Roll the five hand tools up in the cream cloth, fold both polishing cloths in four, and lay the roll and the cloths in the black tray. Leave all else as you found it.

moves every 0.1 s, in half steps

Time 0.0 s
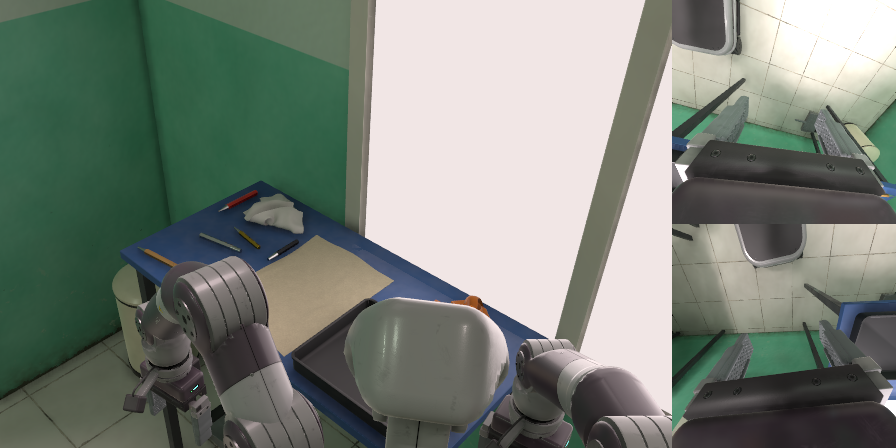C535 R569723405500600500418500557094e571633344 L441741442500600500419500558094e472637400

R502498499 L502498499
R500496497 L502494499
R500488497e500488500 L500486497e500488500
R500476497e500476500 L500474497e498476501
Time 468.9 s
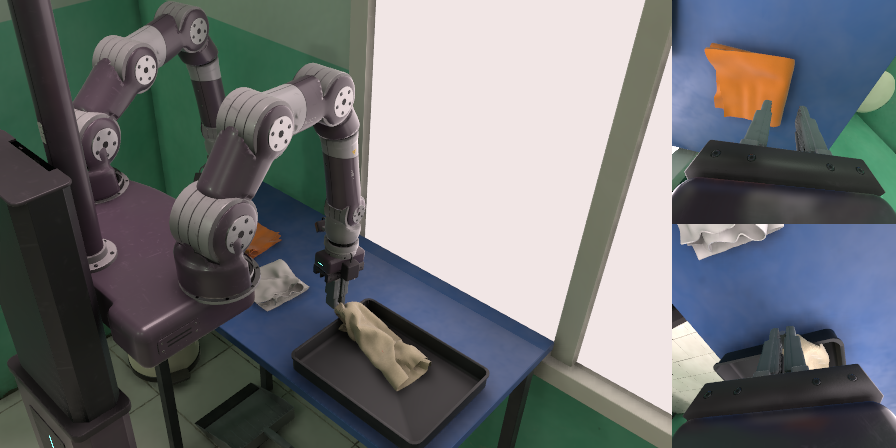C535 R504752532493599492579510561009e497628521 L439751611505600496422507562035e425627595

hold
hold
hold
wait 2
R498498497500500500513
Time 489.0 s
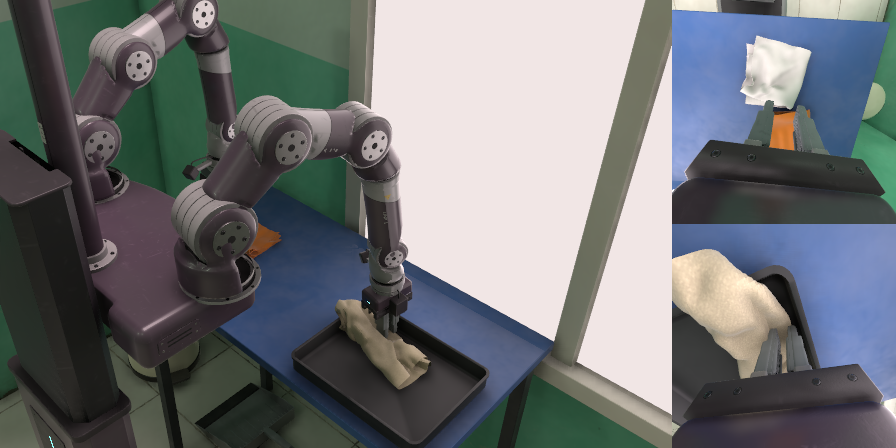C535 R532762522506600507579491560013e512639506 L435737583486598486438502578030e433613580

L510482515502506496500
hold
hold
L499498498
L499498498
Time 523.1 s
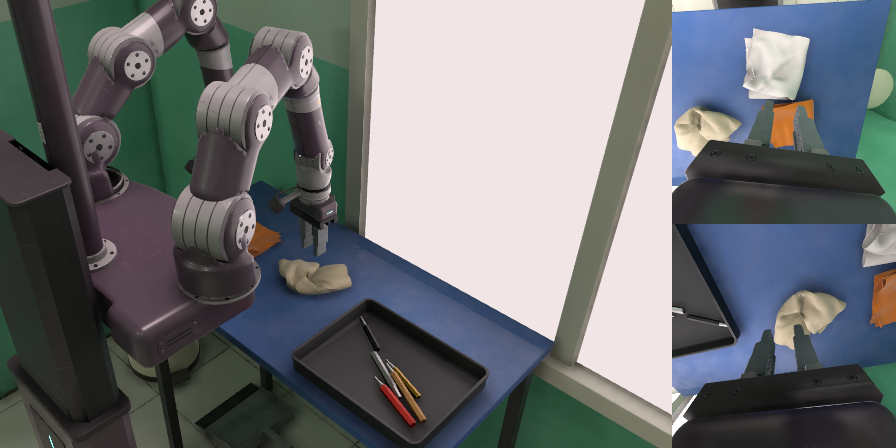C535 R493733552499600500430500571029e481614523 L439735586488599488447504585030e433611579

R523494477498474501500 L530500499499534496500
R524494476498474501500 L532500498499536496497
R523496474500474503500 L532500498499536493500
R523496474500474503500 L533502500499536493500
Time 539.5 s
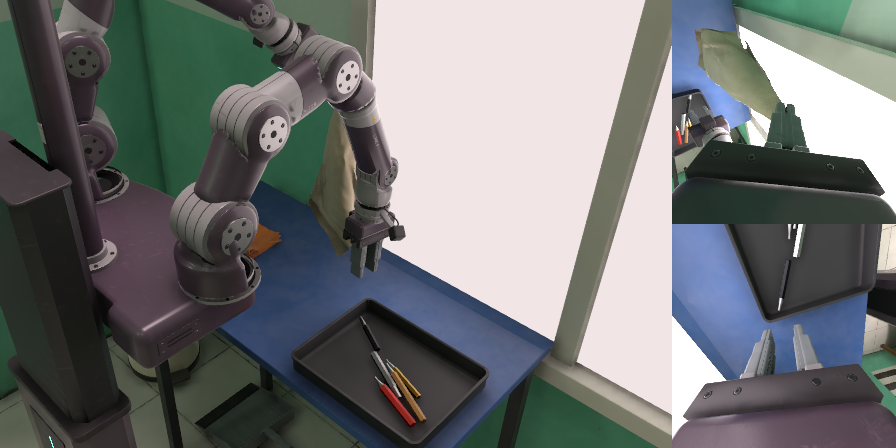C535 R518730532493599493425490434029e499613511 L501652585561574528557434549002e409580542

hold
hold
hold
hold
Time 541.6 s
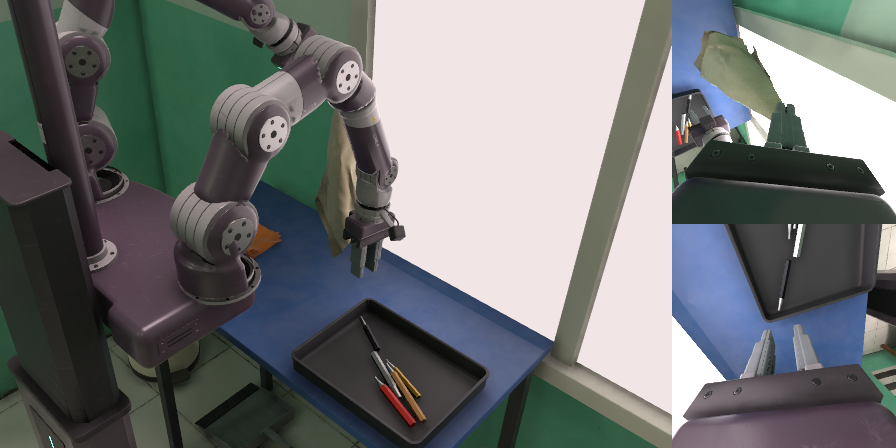C535 R518730532493599493425490434029e499613511 L501652585561574528557434549002e409580542

hold
hold
hold
hold
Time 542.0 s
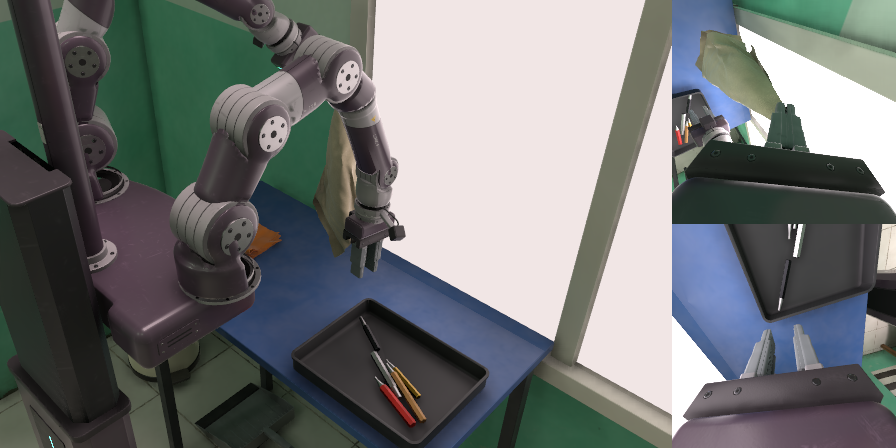C535 R518730532493599493425490434029e499613511 L501652585561574528557434549002e409580542

hold
hold
hold
hold
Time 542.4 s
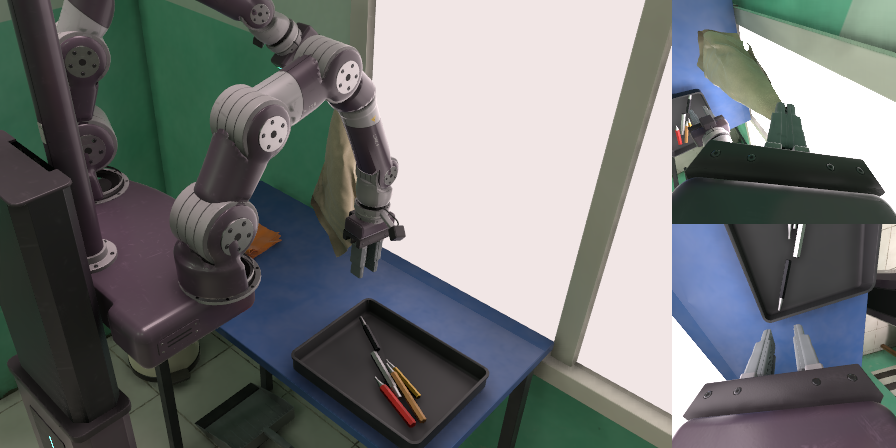C535 R518730532493599493425490434029e499613511 L501652585561574528557434549002e409580542

hold
hold
hold
hold
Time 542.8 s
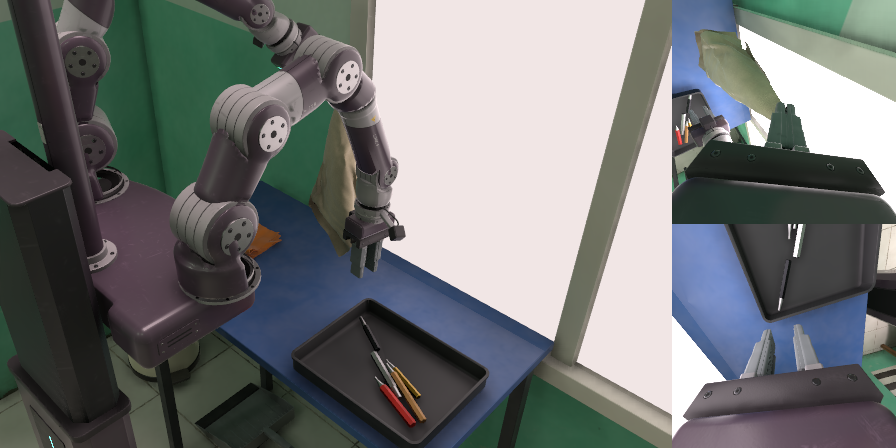C535 R518730532493599493425490434029e499613511 L501652585561574528557434549002e409580542

hold
hold
hold
hold
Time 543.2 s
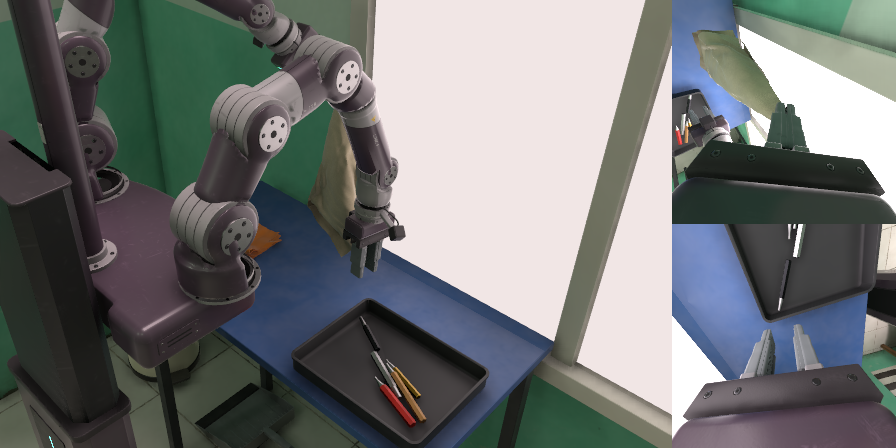C535 R518730532493599493425490434029e499613511 L501652585561574528557434549002e409580542

hold
hold
hold
hold
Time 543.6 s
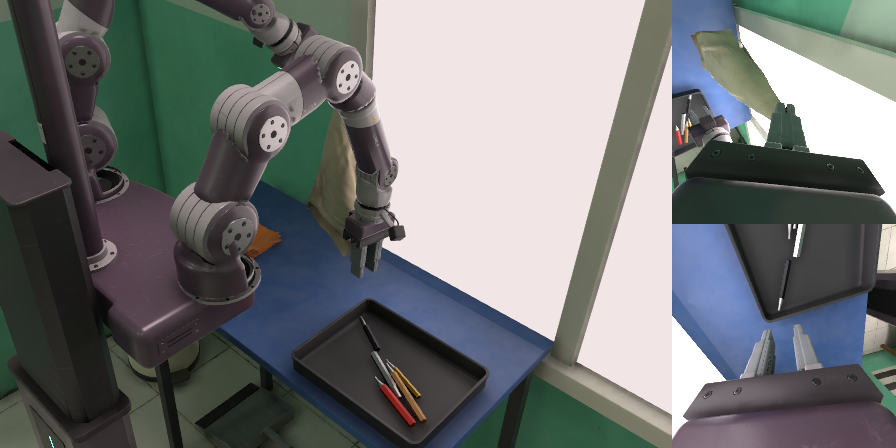C535 R518730532493599493425490434029e499613511 L501652585561574528557434549002e409580542

hold
hold
hold
hold
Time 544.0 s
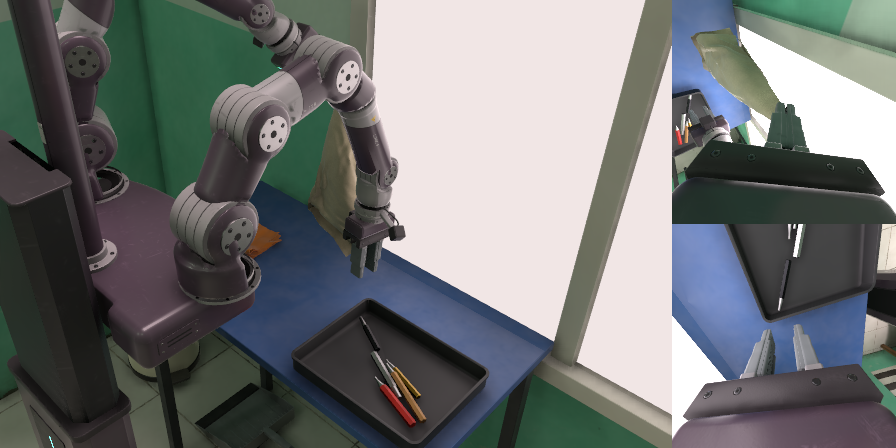C535 R518730532493599493425490434029e499613511 L501652585561574528557434549002e409580542

hold
hold
hold
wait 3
L504502499
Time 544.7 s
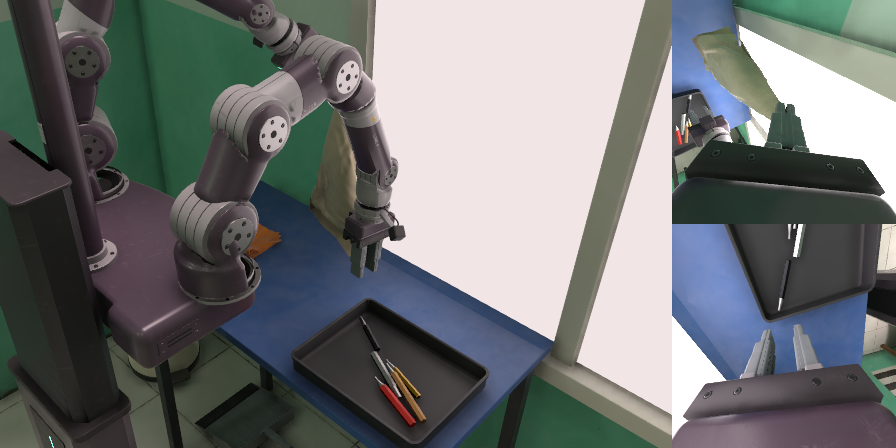C535 R518730532493599493425490434029e499613511 L501652585561574528557434549002e409580542

L514506502
L526512505499500498500
L536518507497500500500
L542522508
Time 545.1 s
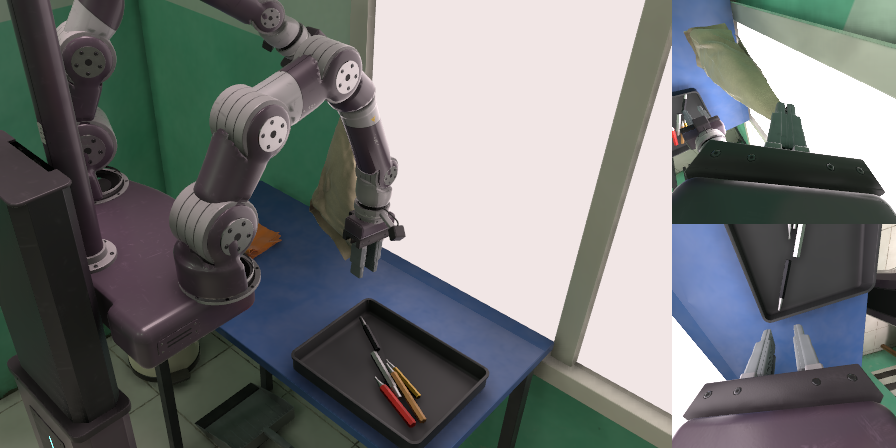C535 R518730532493599493425490434029e499613511 L507655586561575527557435550002e414582545

L542522508
L542522508499500498500
L542522508497500500500
L542526508
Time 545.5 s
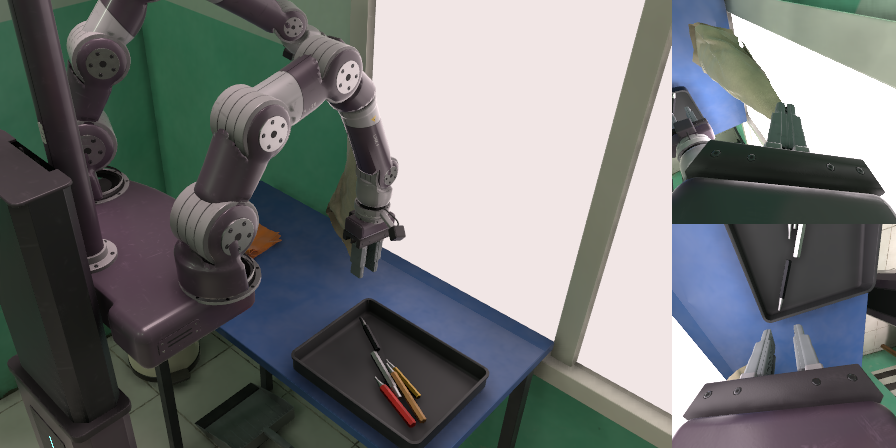C535 R518730532493599493425490434029e499613511 L516661588560575526558436551002e424587548

L535530506498502501500
L512536499497502505500
L488540491496500508500
L468534485496500511500
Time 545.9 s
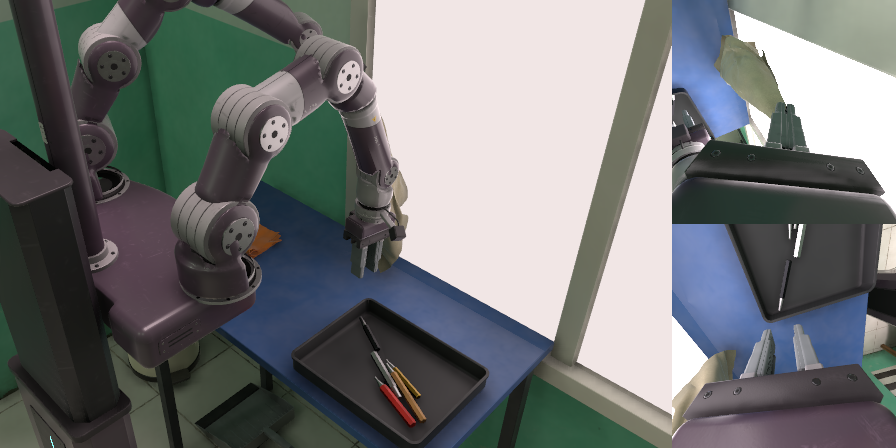C535 R519730532493599493426490434029e499613511 L521668589558578524560439552002e430591551

L454528480494500512500
L451526480493500513500
L453528479494500515500
L456530479494500515500
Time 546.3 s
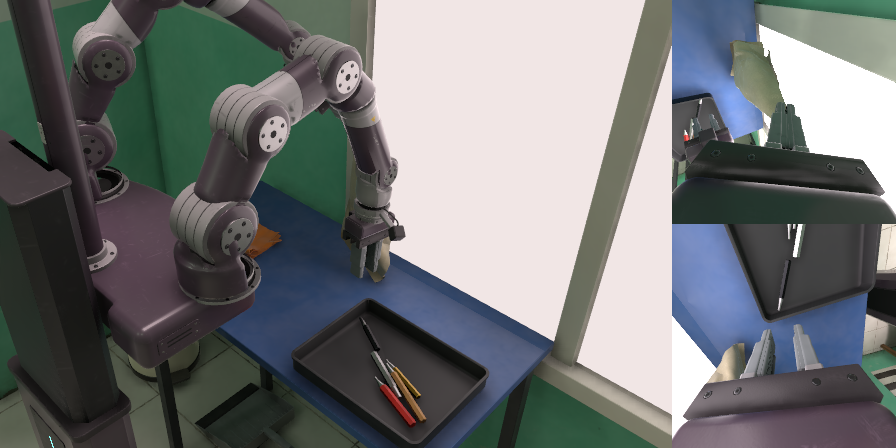C535 R518730532493599493425490434029e499613511 L512674585551584521565447554002e428589550

L457534480494498515500
L461536482493498513500
L461538482493498513500
L462540484493498513500
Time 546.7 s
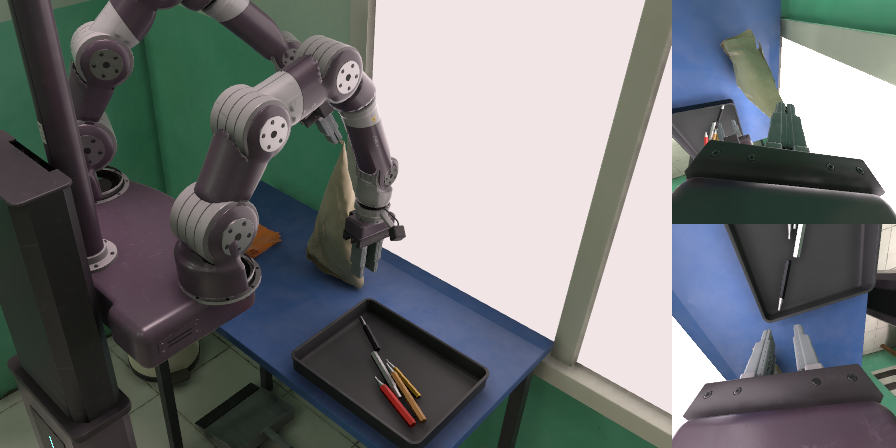C535 R518730532493599493425490434029e499613511 L502683581540590517570458557002e428590549

L464540483494498515500
L464540483494498515500
L464540483493498513500
L462540484493498513500
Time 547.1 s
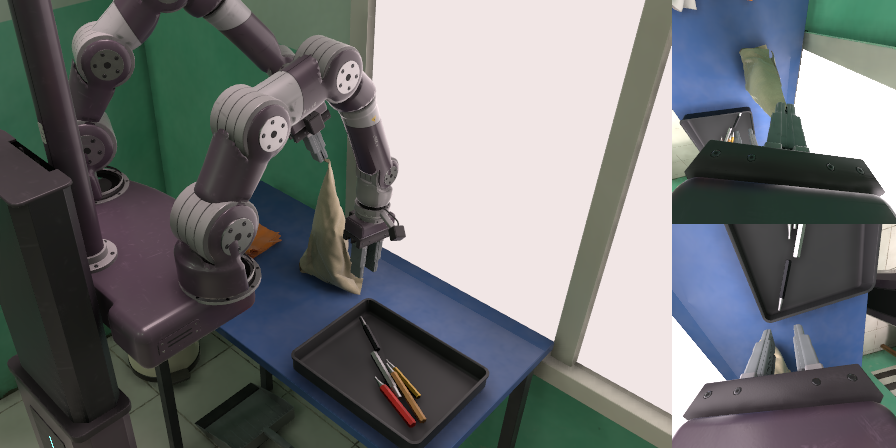C535 R518730532493599493425490434029e499613511 L495691578531594514573467560002e429591550

L462540484493498513500
L462542481493500513500
L464540483494500515500
L464538483494498515500
